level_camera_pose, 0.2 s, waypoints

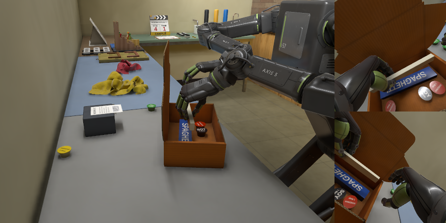R 107 311 916, -47 88 -4, -88 -47 -9, 59, tips 15 10 124, 21 83 126, 4 84 125, -13 84 121, -28 85 109. L 69 327 726, -12 97 23, 99 13 -3, 9, tips 15 -32 124, 21 -56 126, 5 -56 125, -12 -56 121, -27 -55 109. Base. Camera 454, 0 41 91, 100 0 0
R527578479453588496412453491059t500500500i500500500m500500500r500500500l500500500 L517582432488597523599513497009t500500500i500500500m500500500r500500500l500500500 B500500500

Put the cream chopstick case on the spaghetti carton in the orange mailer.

L517582432488597523599513498000t500483494i499511495m500504498r500501499
